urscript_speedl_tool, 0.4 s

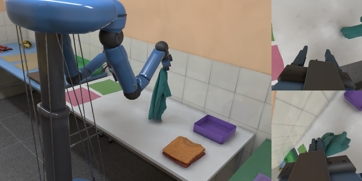R 233 556 1648, 27 76 59, 27 53 -81, 7. L -89 724 1809, 36 93 4, 47 -15 -87, 62. Base. Camera 953, 2 40 91, 100 -5 0

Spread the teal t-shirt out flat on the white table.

speedl(in_tool([-0.043, -0.040, 0.008, 0.18, -0.26, -0.39]), a=5) # right
rq_move(236) # right
speedl(in_tool([0.017, -0.006, -0.002, -0.36, 0.10, 0.39]), a=5) # left
rq_move(73) # left
set_base([0.000, 0.000, 0.000])
